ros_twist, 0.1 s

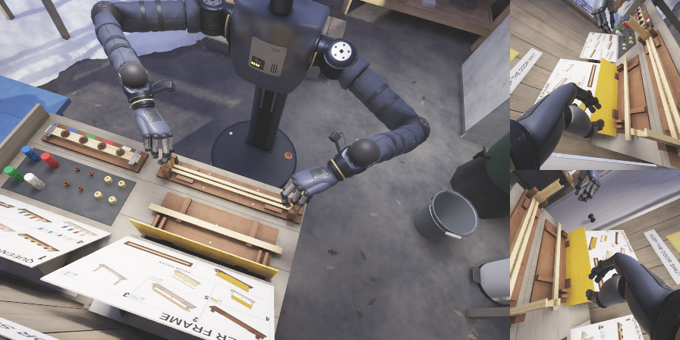R 595 -143 212, 54 11 -83, 32 89 33, 20, tips 15 29 125, 24 64 126, 6 65 125, -10 40 66, -22 39 60. L 570 248 213, 44 -7 -89, -45 85 -29, 21, tips 15 -29 125, 24 -65 126, 7 -65 125, -10 -40 66, -21 -39 59. Base. Camera 906 187 938, -47 -8 -88, -36 93 10

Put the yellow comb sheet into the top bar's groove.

right_twist: {linear: {x: 0.122, y: 0.056, z: -0.002}, angular: {x: 0.65, y: 0.72, z: -0.75}}
right_gripper: {position: 0.020}
right_thumb: {thumb_x: 0.000, thumb_y: 0.000, thumb_z: 0.000}
right_index: {index_x: 0.000, index_y: 0.000, index_z: 0.000}
right_middle: {middle_x: 0.000, middle_y: 0.000, middle_z: 0.000}
right_ring: {ring_x: 0.000, ring_y: 0.000, ring_z: 0.000}
right_little: {little_x: 0.000, little_y: 0.000, little_z: 0.000}
left_twist: {linear: {x: 0.136, y: -0.040, z: 0.002}, angular: {x: -0.65, y: 0.58, z: 0.95}}
left_gripper: {position: 0.020}
left_thumb: {thumb_x: 0.000, thumb_y: 0.000, thumb_z: 0.000}
left_index: {index_x: 0.000, index_y: 0.000, index_z: 0.000}
left_middle: {middle_x: 0.000, middle_y: 0.000, middle_z: 0.000}
left_ring: {ring_x: 0.000, ring_y: 0.000, ring_z: 0.000}
left_little: {little_x: 0.000, little_y: 0.000, little_z: 0.000}
cmd_vel: {linear: {x: 0.000, y: 0.000}, angular: {z: 0.00}}
